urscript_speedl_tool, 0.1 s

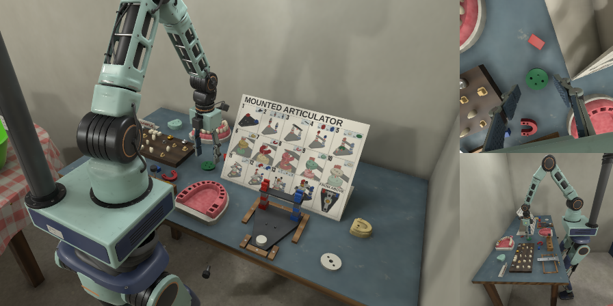R -75 691 1015, 1 100 0, 79 -1 -61, 72. Base. Camera 1586, 1 56 83, 100 -1 0

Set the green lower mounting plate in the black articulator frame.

speedl(in_tool([0.001, 0.006, 0.092, 0.07, -0.03, -0.08]), a=5)
rq_move(122)
set_base([0.000, 0.000, 0.00])
